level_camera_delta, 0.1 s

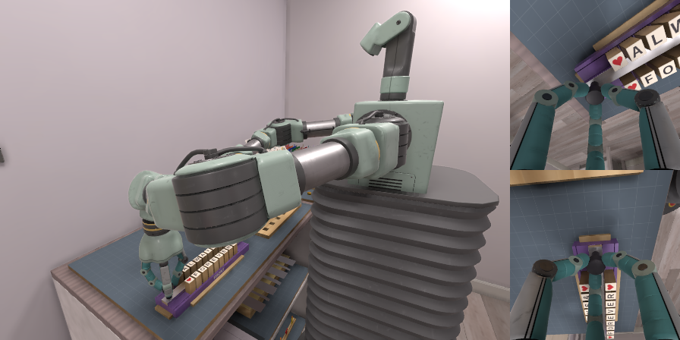R -69 413 689, 0 100 0, 40 0 -92, 19, tips 0 -17 147, 16 9 147, -15 9 146. L -215 413 455, 0 100 0, 59 0 81, 19, tips 0 17 146, 16 -8 146, -16 -8 147. Base. Camera 492, -1 28 96, 100 2 0

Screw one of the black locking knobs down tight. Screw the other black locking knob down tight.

R501499500500579500485t500511495i485490492m514491492 L500500500500578500485t500488494i483510491m521508489 B500500500
